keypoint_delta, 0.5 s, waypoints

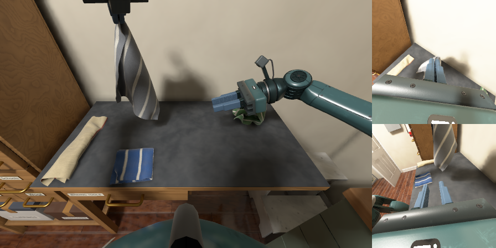R 91 258 373, -95 32 2, 2 1 100, 26. L -153 48 415, -34 62 71, 91 1 42, 2. Base. Head 0 42. Camera 1290, 0 67 74, 100 0 0

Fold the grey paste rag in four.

R500482500 L500482500504501502496501498
